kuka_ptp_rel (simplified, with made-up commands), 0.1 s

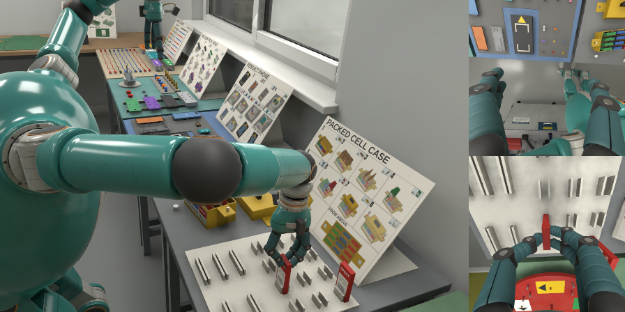R joints 114 81 -108 100 103 -66 38, 501 -341 89, 0 -1 -100, 100 -1 0, 6, tips 0 -13 145, 12 11 147, -12 10 147. L joints 141 98 -83 104 -58 116 -48, 371 356 404, 0 -1 -100, 0 -100 1, 126, tips 0 75 145, 12 -74 147, -12 -74 147. Torso joints 433. Base. Camera 114 -907 696, 35 81 -46, 92 -38 5

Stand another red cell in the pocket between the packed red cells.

R: PTP_REL {A1 0.24, A2 0.16, A3 0.16, A4 0.03, A5 0.14, A6 -0.39, A7 -0.07}
R: GRIP(0.0)
R: SET_middle({middle_x 0.0, middle_y -1.1, middle_z -0.1})
